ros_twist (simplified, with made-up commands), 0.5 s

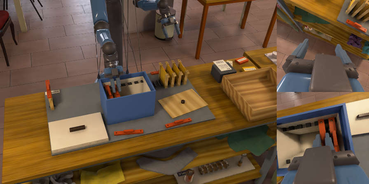R 754 -439 175, 58 -14 -80, -25 -97 -1, 19. L 392 216 142, 64 0 -77, 0 -100 0, 94. Base. Camera 1832 -1006 1200, -64 42 -65, 53 85 2

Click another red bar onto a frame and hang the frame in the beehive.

right_twist: {linear: {x: -0.013, y: 0.021, z: 0.132}, angular: {x: 0.01, y: 0.03, z: -0.01}}
right_gripper: {position: 0.019}
left_twist: {linear: {x: 0.000, y: 0.000, z: 0.000}, angular: {x: 0.00, y: 0.00, z: 0.00}}
left_gripper: {position: 0.094}
cmd_vel: {linear: {x: 0.000, y: 0.000}, angular: {z: 0.000}}
